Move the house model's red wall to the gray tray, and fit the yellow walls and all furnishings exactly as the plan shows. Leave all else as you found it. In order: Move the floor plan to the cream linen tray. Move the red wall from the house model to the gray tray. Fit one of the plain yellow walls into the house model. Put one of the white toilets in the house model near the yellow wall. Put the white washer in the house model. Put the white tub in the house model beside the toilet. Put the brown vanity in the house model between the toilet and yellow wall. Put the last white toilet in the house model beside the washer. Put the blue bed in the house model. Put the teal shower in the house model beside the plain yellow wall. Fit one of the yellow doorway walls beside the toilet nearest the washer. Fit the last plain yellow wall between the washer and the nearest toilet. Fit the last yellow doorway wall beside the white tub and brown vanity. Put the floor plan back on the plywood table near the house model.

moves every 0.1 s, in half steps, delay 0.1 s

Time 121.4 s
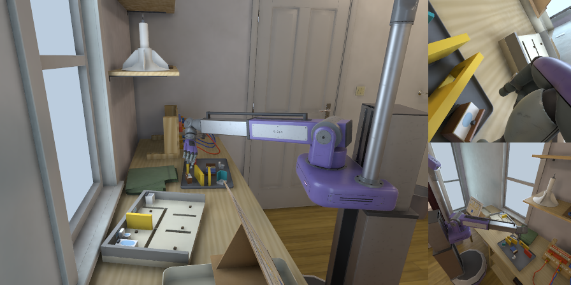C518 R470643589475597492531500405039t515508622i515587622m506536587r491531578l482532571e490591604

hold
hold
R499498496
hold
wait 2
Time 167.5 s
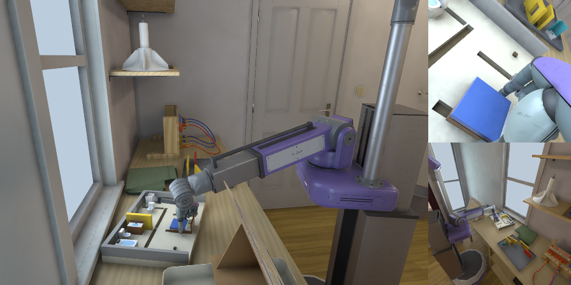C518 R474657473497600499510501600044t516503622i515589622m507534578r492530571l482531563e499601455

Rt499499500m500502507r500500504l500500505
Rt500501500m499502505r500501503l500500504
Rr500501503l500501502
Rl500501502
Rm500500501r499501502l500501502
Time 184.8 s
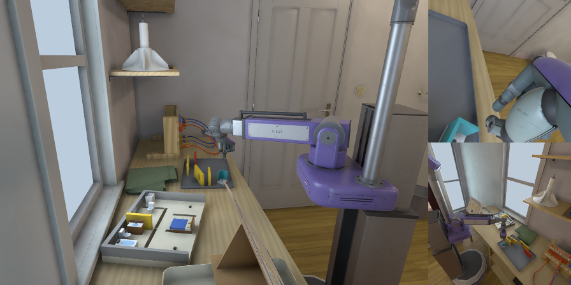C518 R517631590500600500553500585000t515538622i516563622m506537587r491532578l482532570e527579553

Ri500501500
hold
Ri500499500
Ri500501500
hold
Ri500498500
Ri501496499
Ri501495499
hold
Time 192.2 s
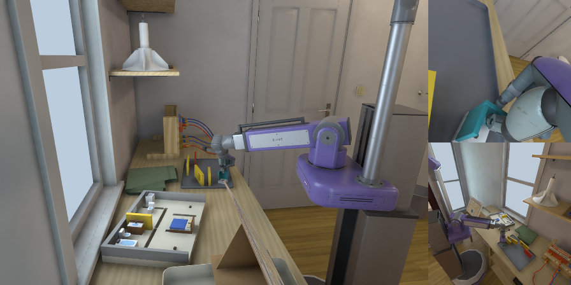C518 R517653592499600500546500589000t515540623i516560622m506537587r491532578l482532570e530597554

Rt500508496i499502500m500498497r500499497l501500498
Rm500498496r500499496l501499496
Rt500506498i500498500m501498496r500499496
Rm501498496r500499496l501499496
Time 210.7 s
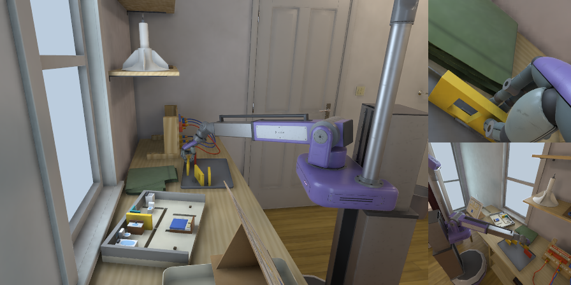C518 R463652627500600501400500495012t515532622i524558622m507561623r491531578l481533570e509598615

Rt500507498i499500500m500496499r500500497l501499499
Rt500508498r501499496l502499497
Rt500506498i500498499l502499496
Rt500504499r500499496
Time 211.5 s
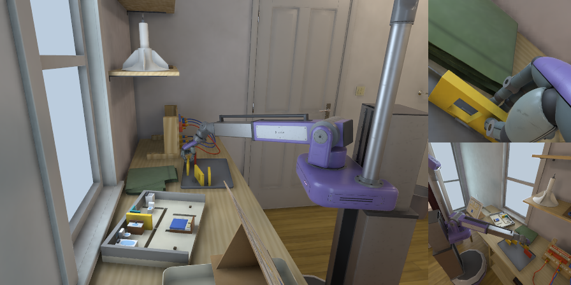C518 R464652627500600501400500495010t515534622i524559622m507559623r492529572l483531564e509598615

R500458498
R500430500
R502410500t501505499r500500498l501500500
R502408500
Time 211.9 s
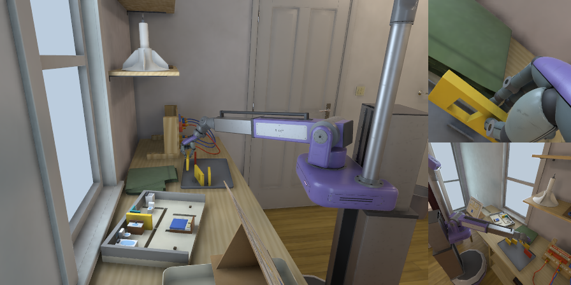C518 R463637627500600501400500495010t515534622i524559622m507559623r492529572l483531564e509587615

R502424498
R502454500
R502482500
hold
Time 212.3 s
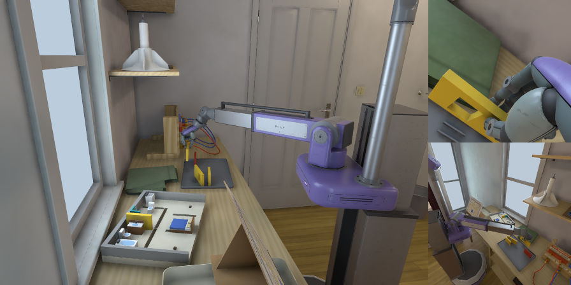C518 R464629627500600501400500495010t515534622i524559622m507559623r492529571l483531564e509578615

hold
hold
R497494470
R494490438
R491486410500502500500
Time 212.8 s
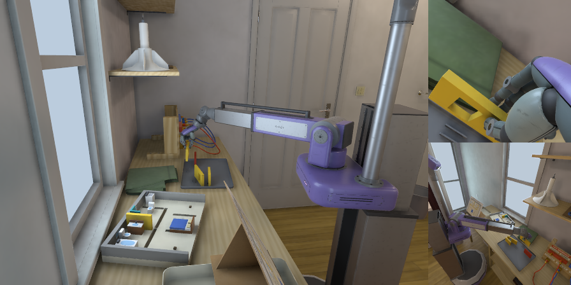C518 R463628621500600501400500494010t515534622i524559622m507559623r492529571l483531564e509577609

R492484398
R491484392500504498500
R491484392
R489484392500504500500
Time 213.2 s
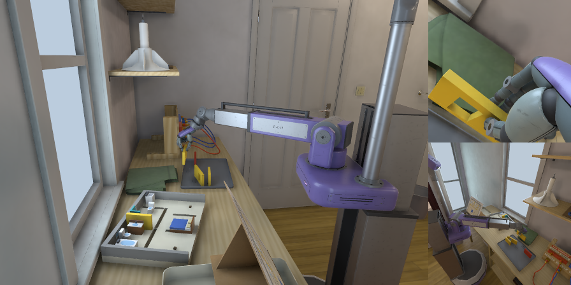C518 R461626600501600501400501497010t515534622i524559622m507559623r492529571l483531564e508575589

R489486392
R488488390500504500500
R488490390
R490490390500504500500
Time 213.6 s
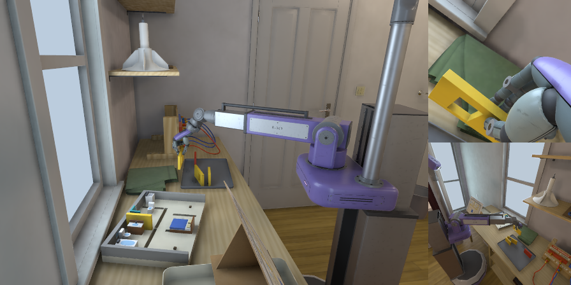C518 R458623578501600501400501500010t515534622i524559622m507559623r492529571l483531564e507573569

R491492392500504500500
R491494392500504498500
R489496392
R489498392498504500500
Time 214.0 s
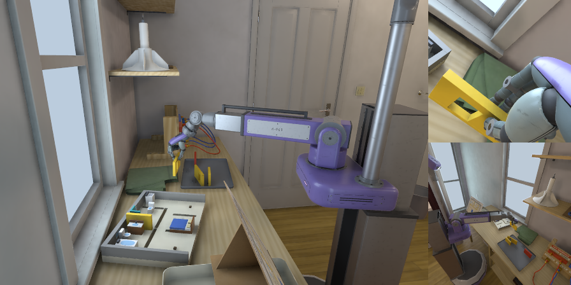C518 R456623555502600502400502502010t515534622i524559622m507559623r492529571l483531564e506572549

R488498390498504500500
R491500394500504500500
R491502394
R491504392500504500500
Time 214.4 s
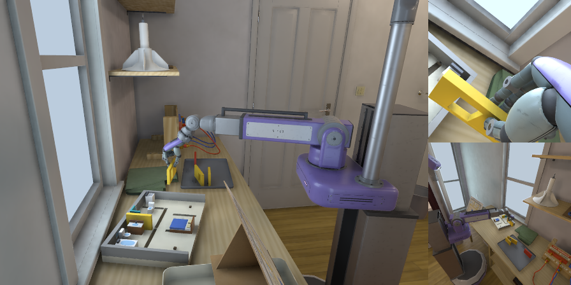C518 R453623533502600502400502505010t515534622i524559622m507559623r492529571l483531564e505572529

R489504392
R489504392500504498500
R491506394
R492506398500502500500
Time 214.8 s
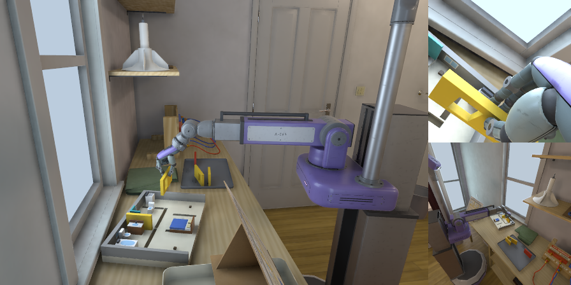C518 R451624510503600503400503508010t515534622i524559622m507559623r492529571l483531564e502573510

R491506406498502500500
R491504422498502500500
R494502440
R499500468
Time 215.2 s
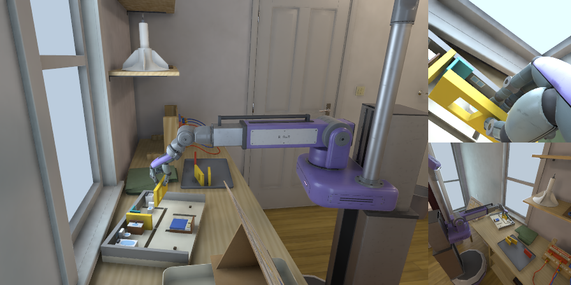C518 R449626492503600502400503509010t515534622i524559622m507559623r492529571l483531564e500574496

hold
hold
R502498502
hold
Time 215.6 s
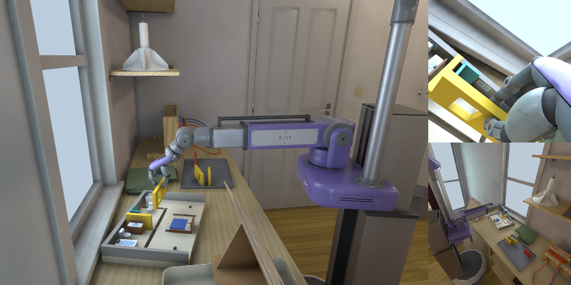C518 R449626492503600502400503509010t515534622i524559622m507559623r492529571l483531564e500574495

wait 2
R501498506
hold
R503498504
hold
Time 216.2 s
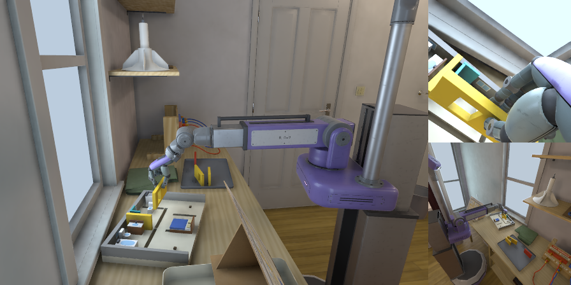C518 R449626492503600502400503509010t515534622i524559622m507559623r492529571l483531564e500574495

hold
hold
R502526502502502500500
R502554502
R502572502
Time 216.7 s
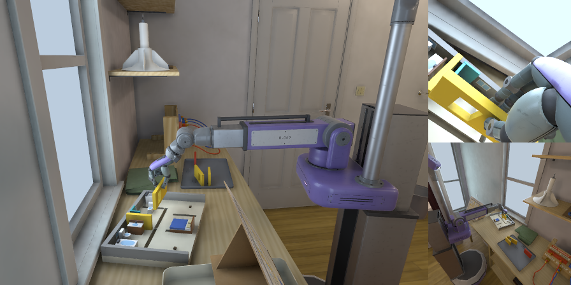C518 R449632492503600503401503510010t515534622i524559622m507559623r492529571l483531564e500579494

R502570502
R502558502
R502540500
R502520500
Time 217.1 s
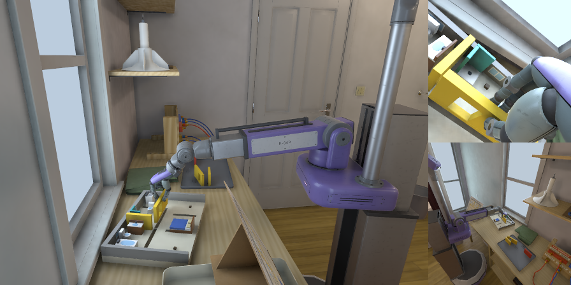C518 R449643492503600503401503510010t515534622i524559622m507559623r492529571l483531564e500589494

R502506502
hold
hold
hold
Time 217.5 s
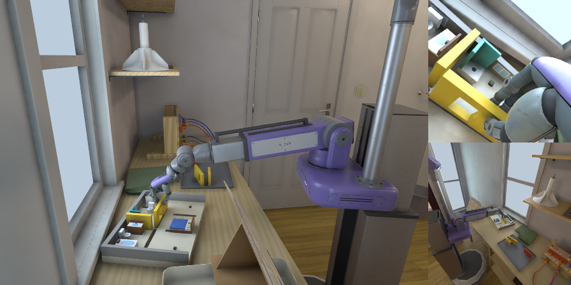C518 R449645492503600503401503510010t515534622i524559622m507559623r492529571l483531564e500590494

R500498500498498500500
R500500500
R502502502
R502506502
R502508502
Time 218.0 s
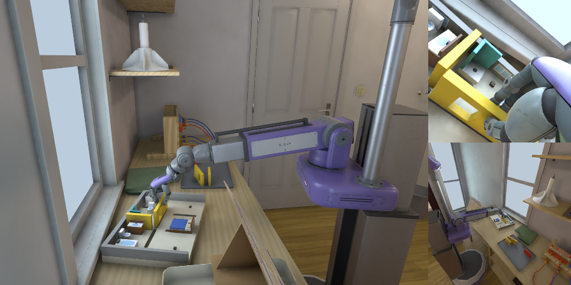C518 R449646492503600502400503509010t515534622i524559622m507559623r492529571l483531564e500591495

R502508502
R502506502
R500506502
hold
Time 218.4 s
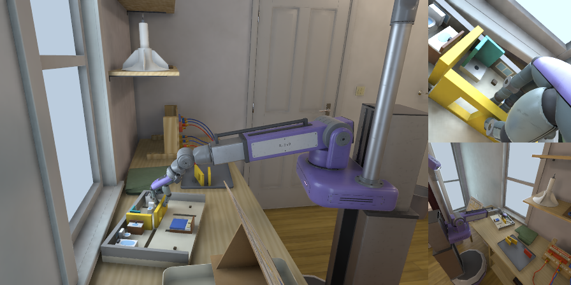C518 R449648492503600502400503509010t515534622i524559622m507559623r492529571l483531564e500592495

R502502500
hold
hold
hold
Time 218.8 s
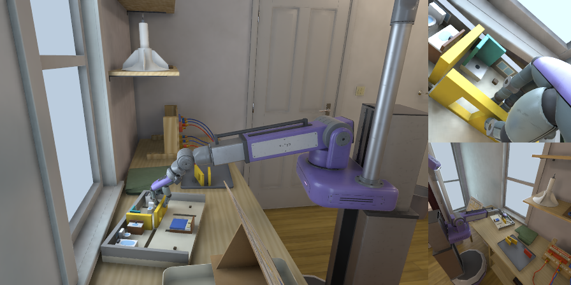C518 R449648492503600502400503509010t515534622i524559622m507559623r492529571l483531564e500593495

R500496502
R500492502
R502488502
R502488502
R502488502
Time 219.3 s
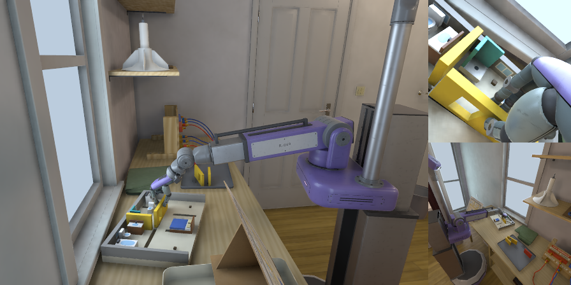C518 R449646492503600502400503509010t515534622i524559622m507559623r492529571l483531564e500591495

R500488502
hold
hold
hold
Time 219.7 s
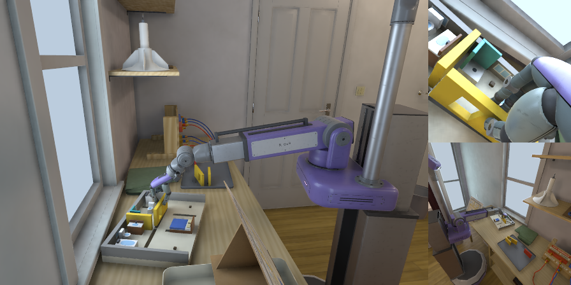C518 R449645492503600502400503509010t515534622i524559622m507559623r492529571l483531564e500590495

R502500498506498499500
R501502496510498498500
R502504498
R502506500
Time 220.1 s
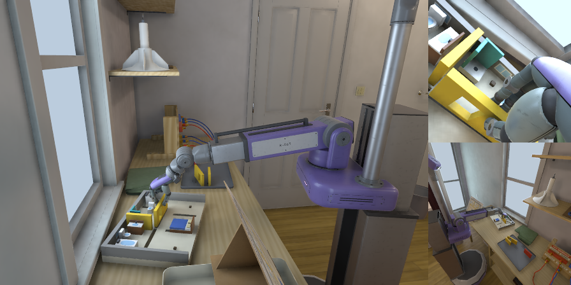C518 R449646491504600507400503508010t515534622i524559622m507559623r492529571l483531564e500591493

R502508502500500500500
R502508502
R502506502
R502506502
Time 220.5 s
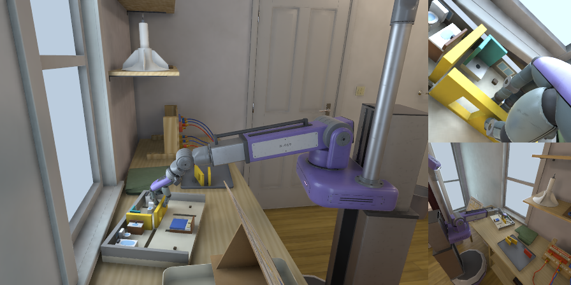C518 R449648492504600507400503508010t515534622i524559622m507559623r492529571l483531564e500592493

hold
R500502500
R500502500
hold
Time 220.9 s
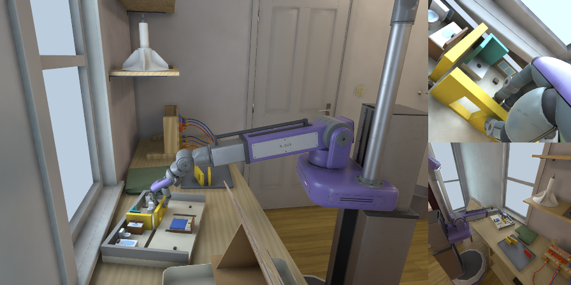C518 R449649491504600507400503508010t515534622i524559622m507559623r492529571l483531564e499593493

R502500502
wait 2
R500496502
R502492502
R502488502
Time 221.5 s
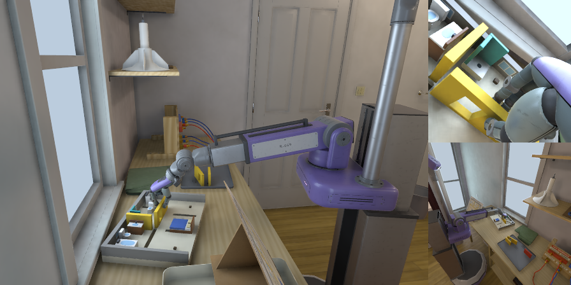C518 R449648491504600507400503508010t515534622i524559622m507559623r492529571l483531564e500593493

R502488502
R500488502
R500488502
hold
